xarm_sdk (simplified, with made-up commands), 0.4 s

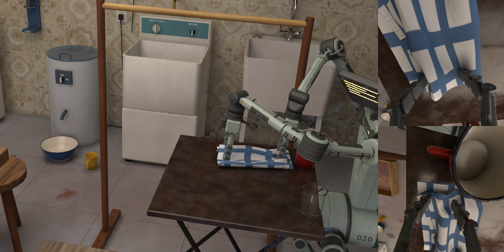R 458 136 801, 14 -2 -99, 0 100 -2, 59. L 669 196 791, 10 2 -99, -12 99 1, 93. Camera 584 1843 1664, 13 -90 -42, -98 -17 6
right.set_servo_cartesian([458.0, 136.2, 801.2, -178.9, 8.3, -179.8])
right.set_gripper_position(431)
left.set_servo_cartesian([668.9, 195.6, 790.7, 179.5, 6.0, -173.3])
left.set_gripper_position(679)

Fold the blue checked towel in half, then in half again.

right.set_servo_cartesian([458.5, 136.1, 799.8, -178.8, 8.3, -179.8])
right.set_gripper_position(428)
left.set_servo_cartesian([669.1, 188.0, 801.9, 169.2, 6.0, -173.8])
left.set_gripper_position(605)
